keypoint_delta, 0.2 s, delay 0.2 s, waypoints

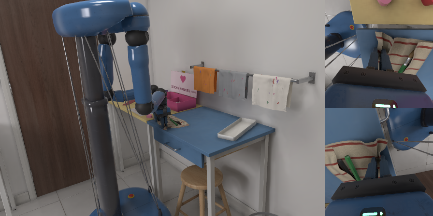R -31 628 1684, 4 100 2, -93 5 -36, 12. L -82 628 1806, 4 100 1, 93 -4 37, 11. Base. Camera 1431, -2 29 96, 100 7 0

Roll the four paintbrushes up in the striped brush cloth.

R501503499493501498504500502 L501503500491501498501500502 B500500500
